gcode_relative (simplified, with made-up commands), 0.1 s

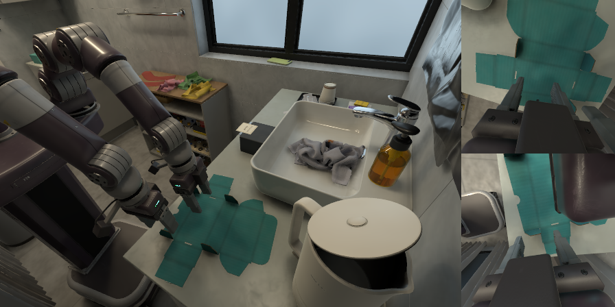R 517 -68 77, 14 10 -99, 99 -4 13, 62. L 580 38 65, 20 -1 -98, -3 -100 0, 58. Base. Camera 816 -294 559, -28 71 -64, 95 31 -7

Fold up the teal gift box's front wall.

T1 G91 G1 X-1.8 Y0.8 Z-3.8
T2 G91 G1 X0.2 Y0.0 Z-5.7
